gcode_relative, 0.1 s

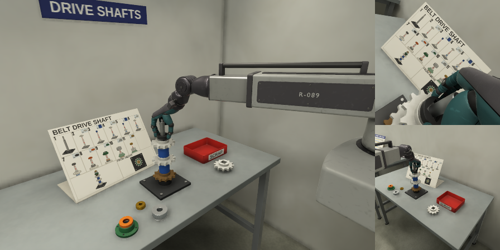R 672 312 232, 0 -1 -100, 89 45 0, 41, tips 15 18 122, 24 73 123, 6 74 123, -8 30 73, -17 31 65. Base. Camera -82 680 560, 79 -51 -33, -55 -84 -1

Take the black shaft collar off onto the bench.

G91 G1 X-0.6 Y0.1 Z18.9 A0.0 B0.0 C0.0 S26.0
M100 (ring) 0.1 -0.5 -1.6
M100 (little) 0.4 -0.1 -1.3
